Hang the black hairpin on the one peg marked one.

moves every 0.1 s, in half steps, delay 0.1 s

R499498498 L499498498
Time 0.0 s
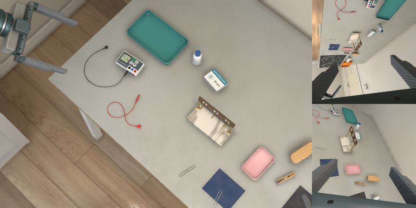C571 R579805284495556583585459532128e591835177 L442790391580559493518487597128e342806350

L501498497519512499500
L503500497548528497500
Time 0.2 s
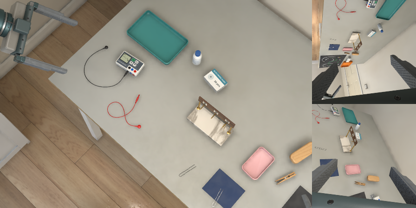C571 R579805284495556583585459532128e591835177 L442790391580559493518486597128e342806350

L505502496570542498500
L509504495574544498500
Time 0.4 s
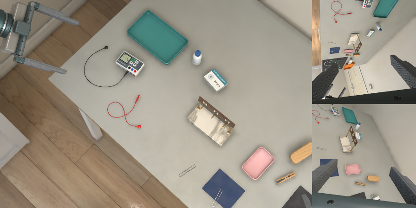C571 R579805284495556583585459533128e591835177 L442790391580559495526473593128e342806350

L512506493570544500500
L516508492568542500500
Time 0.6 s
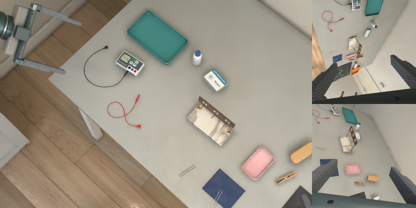C571 R579805284495556583585459533128e591835177 L443791390580560497537454581128e343808350

L522512490571544501500
L529514487580548502500
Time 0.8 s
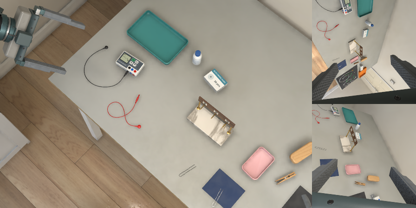C571 R579805284495556583585459533128e591835177 L445792390580560499545440566128e344809350

L536518482586554502500
L544522480589556505500
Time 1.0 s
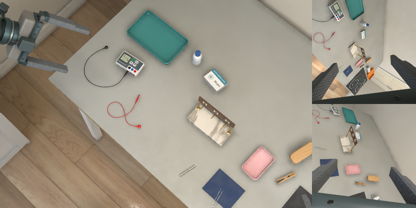C571 R579805284495556583585459533128e591835177 L447793389580560502553428544128e345811350

L549528477590558507500
L556530473591558509500
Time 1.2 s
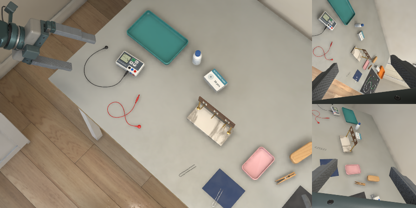C571 R579805284495556583585459533128e591835177 L451795388580560504559421516128e347814351

L561534469591558509500e538538505
L565538467591558511500e540540504
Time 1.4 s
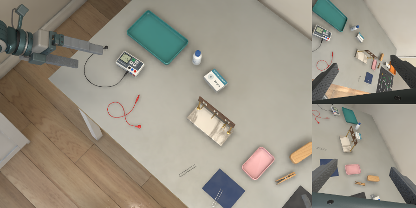C571 R579805284495556583585459533128e591835177 L455798386579561507561422485128e349816351

L570542463592558513500
L575544461592558513500
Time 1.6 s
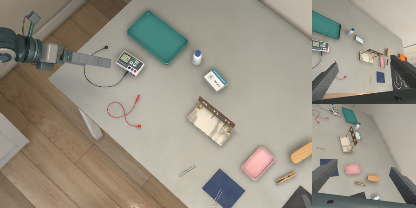C571 R579805284495556583585459533128e591835177 L461801383579561510558431456128e352819351

L578546458591558515500
L581548455591558515500
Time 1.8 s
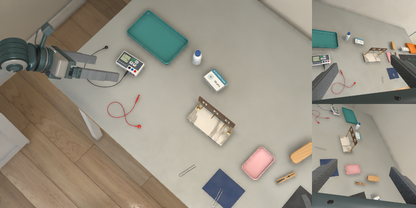C571 R579805284495556583585459533128e591835177 L467805380578561513551448431128e355822352

L583550452590558518500
L586554449591558520500
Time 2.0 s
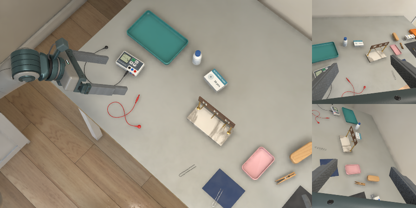C571 R579805284495556583585459532128e591835177 L474809376578561515540470413128e359824352

L587556446591558522500
L588560444589558522500
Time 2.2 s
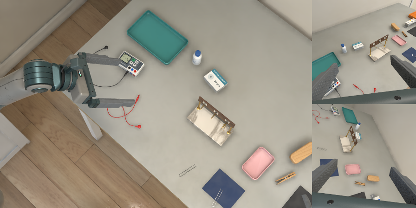C571 R579805284495556583585459532128e591835177 L481813372577561518526496403128e363826353

L587562442590558524500
L587564442588558525500
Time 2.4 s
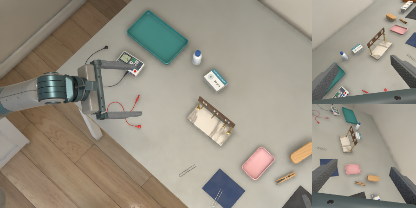C571 R579805284495556583585459532128e591835177 L488819368577561521509522403128e367828354

L584564439589558527500
L583566435588558529460
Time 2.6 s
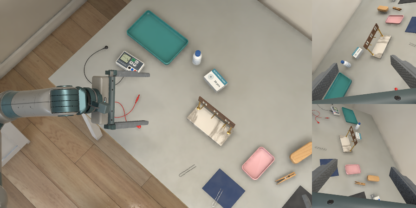C571 R579805284495556583585459532128e591835177 L495824363576560524492546412128e373830354

L578568435588558529460
L575570432587558532460
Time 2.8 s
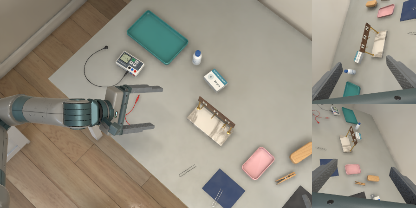C571 R579805284495556583585459532128e591835177 L502829358575560527474565428092e378832355

L570572429585558533468
L565570429585558534500
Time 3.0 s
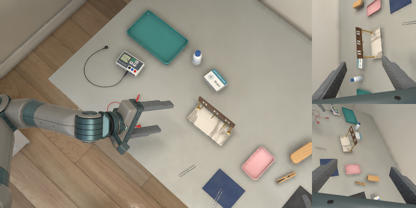C571 R579805284495556583585459532128e591835177 L508835353575560529458577452070e384833356

L556572428586556536500
L549572426586556536500
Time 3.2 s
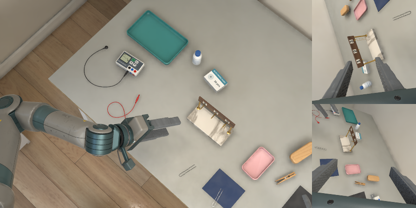C571 R579805284495556583585459532128e591835177 L514841347574559532444580479056e390834356

L540572423585556539500
L531570422584556541500
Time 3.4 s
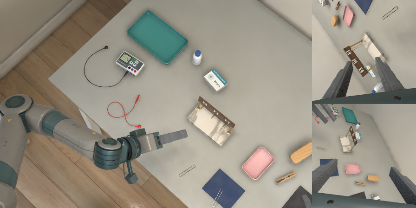C571 R579805283495556583585459532128e591835177 L518847341573559535435576508056e397834356

L518570423583556544500
L507570423583556544500
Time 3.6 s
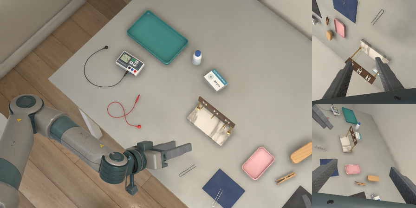C571 R579805283495556583585459532128e591835177 L521853335572558537431563535056e403834357

L494568426578554544500
L484562429573550541500
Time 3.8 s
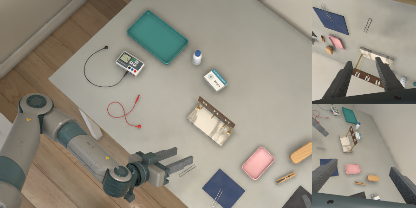C571 R579805283495556583585459532128e591835177 L522859328571558540432543559056e409833357

L478550440563542536500
L476540451549534529500
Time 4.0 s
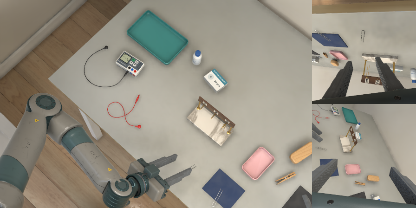C571 R579805283495556583585459532128e591835177 L520864323570557542437522575056e414832357

L479526467531524520500
hold
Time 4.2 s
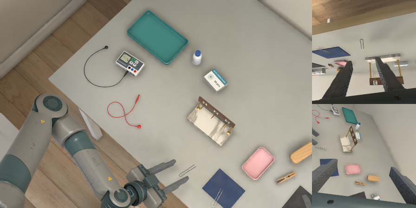C571 R579805283495556583585459532128e591835177 L518868319570557544444506582056e418832356

hold
L495500498501500502500
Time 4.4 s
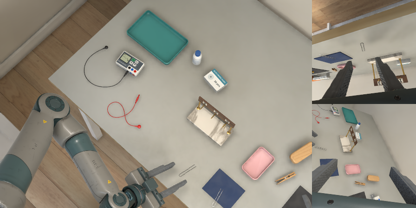C571 R579805283495556583585459532128e591835177 L517869318570557543447501585056e420831356

hold
L497498499
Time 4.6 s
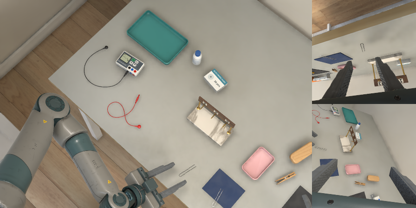C571 R579805284495556583585459533128e591835177 L517869318569557543447500585056e420831356

hold
hold
hold
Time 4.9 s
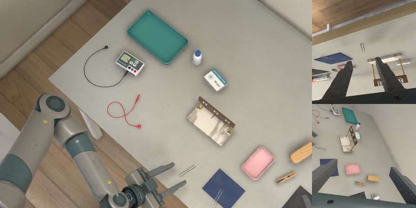C571 R579805283495556583585459532128e591835177 L517869318569558544446500584056e420831356

L497498499
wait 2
L512514508502500499460
L526532518
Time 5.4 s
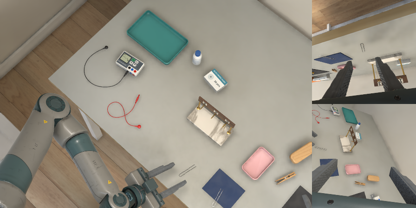C571 R579805283495556583585459533128e591835177 L517869318569558544446500584056e420831356

L531554520
L528562517
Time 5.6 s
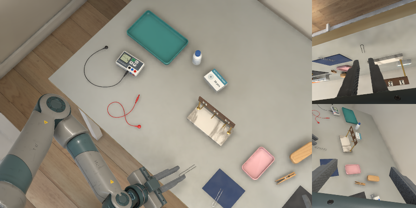C571 R579805283495556583585459532128e591835177 L520872319569557544446500584016e420832356

L514556510
L506540504
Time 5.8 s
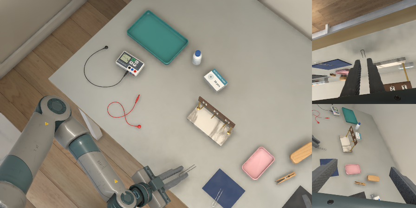C571 R579805284495556583585459532128e591835177 L522877321569557544446500584016e420833355

L500522500
hold
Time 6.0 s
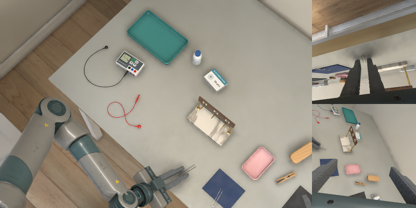C571 R579805284495556583585459533128e591835177 L523881321569557544446500584016e420835354

hold
hold
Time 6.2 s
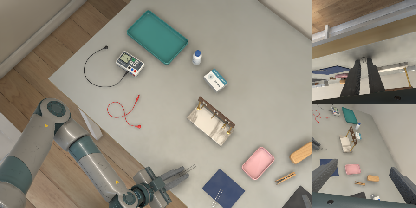C571 R579805283495556583585459533128e591835177 L523881321569557544446500584016e420835354

L497500499498500501493
hold
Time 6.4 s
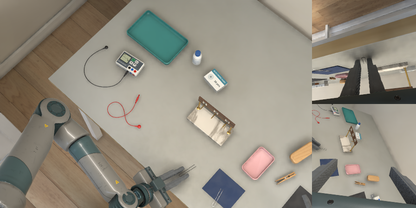C571 R579805283495556583585459532128e591835177 L523881321570557544447500584014e419835354

L496500501
hold
